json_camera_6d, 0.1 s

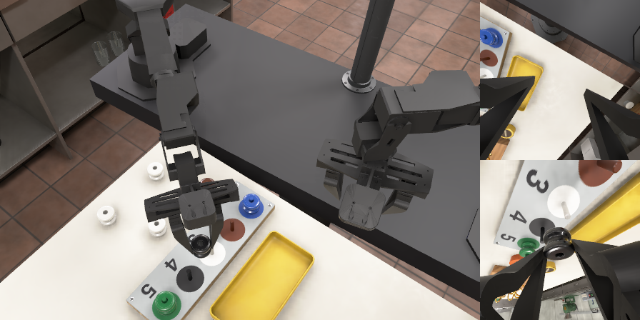R -66 146 738, 13 90 41, 96 -22 18, 33. L 188 66 666, 5 61 79, 92 29 -28, 66. Camera 768, 0 -61 -80
{"right": {"position": [-0.066, 0.146, 0.738], "rotation": [-0.251, -0.366, 0.896, 0.959, -0.222, 0.178], "gripper": 0.033}, "left": {"position": [0.188, 0.066, 0.666], "rotation": [0.401, -0.736, 0.546, 0.915, 0.292, -0.278], "gripper": 0.066}}

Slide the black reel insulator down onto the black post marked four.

{"right": {"position": [-0.082, 0.163, 0.729], "rotation": [-0.218, -0.377, 0.900, 0.969, -0.192, 0.154], "gripper": 0.023}, "left": {"position": [0.188, 0.066, 0.666], "rotation": [0.402, -0.735, 0.546, 0.914, 0.293, -0.280], "gripper": 0.066}}
